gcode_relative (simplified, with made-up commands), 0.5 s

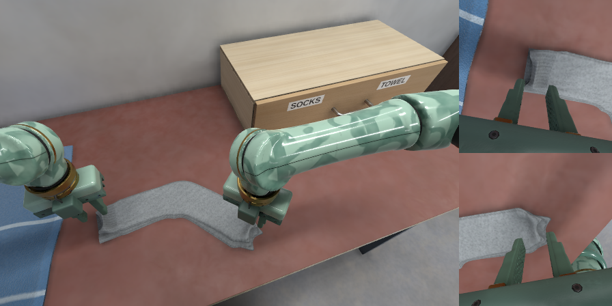R 341 -48 76, 0 -1 -100, -45 -89 1, 30. L 352 293 73, 1 1 -100, 41 -91 0, 30. Base. Head 0 52. Camera 154 1 533, 62 0 -79, 0 -100 0

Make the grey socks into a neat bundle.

T1 G91 G1 X97.9 Y-25.2 Z36.3 A0.1 B0.2 C36.1 S29.6
T2 G91 G1 X15.3 Y-36.2 Z4.1 A0.1 B0.1 C-5.8 S29.8
